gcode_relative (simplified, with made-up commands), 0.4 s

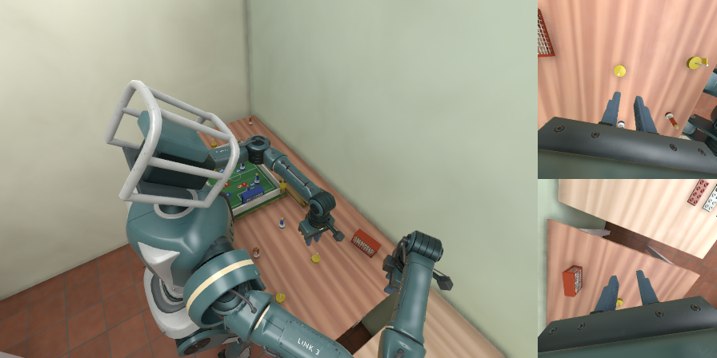R 461 -388 209, 1 0 -100, -84 -54 -1, 32. L 396 -135 140, -1 0 -100, -99 11 1, 25. Base. Camera 8 -433 925, 38 58 -72, 84 -54 1

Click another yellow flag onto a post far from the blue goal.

T2 G91 G1 X17.1 Y-15.8 Z-48.7 A0.2 B0.1 C-0.9 S24.6
